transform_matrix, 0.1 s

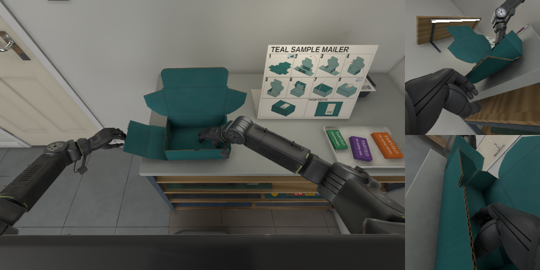R 476 -28 14, 1 1 -100, 55 84 2, 70, tips 13 -2 105, 17 81 106, 3 80 105, -10 81 102, -23 81 89. L 480 319 33, 35 -48 -80, -47 65 -60, 14, tips 13 -26 104, 17 -53 105, 4 -53 105, -11 -54 102, -23 -55 92. Base. Head 0 57. Camera 119 1 647, 54 0 -84, 0 -100 0
right matrix: -0.838 0.545 0.014 0.476 0.545 0.838 0.010 -0.028 -0.006 0.016 -1.000 0.014; gripper: 0.070; thumb: 0.013 -0.002 0.105; index: 0.017 0.081 0.106; middle: 0.003 0.080 0.105; ring: -0.010 0.081 0.102; little: -0.023 0.081 0.089
left matrix: -0.808 -0.474 0.349 0.480 -0.589 0.647 -0.485 0.319 0.004 -0.597 -0.802 0.033; gripper: 0.014; thumb: 0.013 -0.026 0.104; index: 0.017 -0.053 0.105; middle: 0.004 -0.053 0.105; ring: -0.011 -0.054 0.102; little: -0.023 -0.055 0.092
base: 0.000 0.000 0.000
head: -0.001 1.000

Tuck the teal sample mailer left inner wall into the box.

right matrix: -0.840 0.542 0.003 0.475 0.542 0.840 0.004 -0.030 -0.001 0.005 -1.000 0.006; gripper: 0.072; thumb: 0.013 -0.001 0.105; middle: 0.003 0.086 0.106; little: -0.023 0.082 0.089
left matrix: -0.829 -0.425 0.365 0.482 -0.560 0.624 -0.545 0.284 0.004 -0.656 -0.755 0.047; gripper: 0.018; thumb: 0.013 -0.024 0.104; index: 0.017 -0.055 0.105; middle: 0.004 -0.055 0.105; ring: -0.011 -0.056 0.102; little: -0.023 -0.056 0.092
